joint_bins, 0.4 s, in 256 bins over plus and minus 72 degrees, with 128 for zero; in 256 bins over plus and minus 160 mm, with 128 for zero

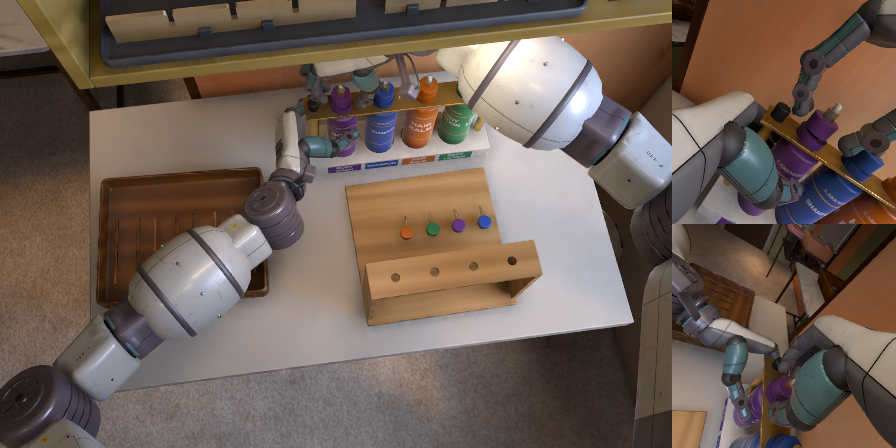R joints 101 29 -75 78 92 -63 -25, 835 -4 225, 1 -1 -100, 36 93 0, 45, tips 21 25 153, 30 90 155, 6 91 154. L joints 72 38 -69 100 -2 -37 141, 840 1 133, 43 -81 -41, -88 -47 0, 46, tips 23 -22 153, 30 -88 154, 6 -89 154. Torso joints 481. Base. Camera 263 77 1195, 33 -4 -94, -13 -99 0

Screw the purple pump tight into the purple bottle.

129 110 135 93 151 88 51 97 128 128 128 128 128 128 128 128 128 128 128 128 128 128 128 128 66 128 128 128 128 128 128 128 128 128 128 128 128 128
